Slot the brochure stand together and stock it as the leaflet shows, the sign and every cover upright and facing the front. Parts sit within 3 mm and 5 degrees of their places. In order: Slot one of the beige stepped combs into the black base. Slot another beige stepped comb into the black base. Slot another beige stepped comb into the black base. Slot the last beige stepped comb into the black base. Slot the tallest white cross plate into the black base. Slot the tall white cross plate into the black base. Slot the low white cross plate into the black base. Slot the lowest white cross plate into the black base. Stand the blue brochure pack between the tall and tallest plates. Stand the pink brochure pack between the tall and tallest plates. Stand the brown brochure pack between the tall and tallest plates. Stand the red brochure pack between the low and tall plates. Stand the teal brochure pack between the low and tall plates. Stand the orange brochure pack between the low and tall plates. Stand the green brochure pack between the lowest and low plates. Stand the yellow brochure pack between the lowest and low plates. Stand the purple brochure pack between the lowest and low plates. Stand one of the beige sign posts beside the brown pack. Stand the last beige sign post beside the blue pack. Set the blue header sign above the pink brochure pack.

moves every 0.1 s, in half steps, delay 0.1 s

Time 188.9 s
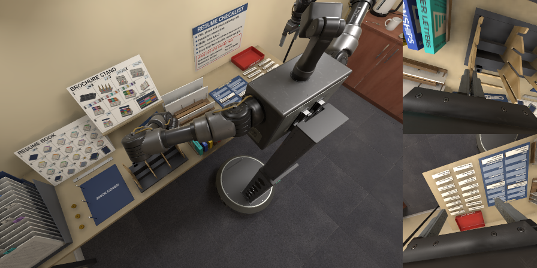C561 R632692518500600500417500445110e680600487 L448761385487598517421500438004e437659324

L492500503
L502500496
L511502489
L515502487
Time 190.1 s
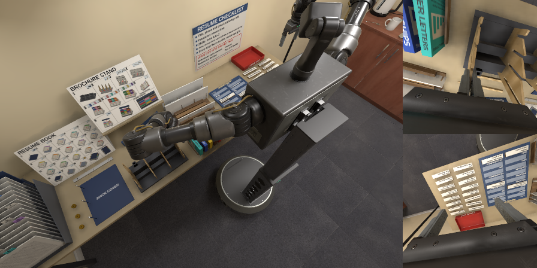C561 R632692519500600500417500445110e680600487 L449764385489598513421499438004e437661327

L500500500
L500500500500500498500
hold
hold
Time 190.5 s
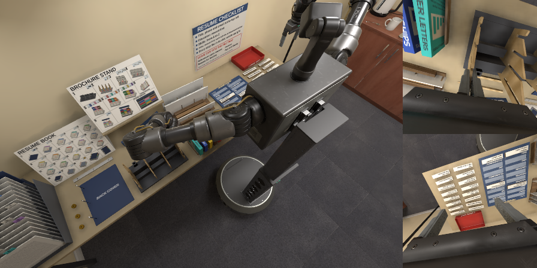C561 R632692518500600500417500445110e680600487 L449764385489598514421500439004e437661327

L500500500500500500510
L500500500500500500505
hold
hold
L500500500500500500514
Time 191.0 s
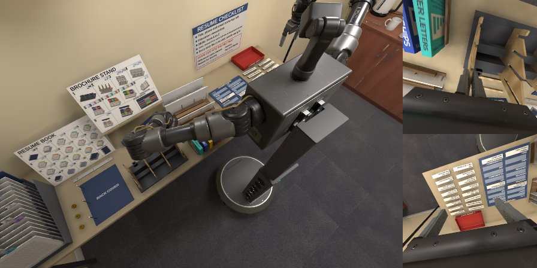C561 R632692518500600500417500445110e680600487 L449764385489598514421500439008e437661327

hold
hold
hold
L500498500
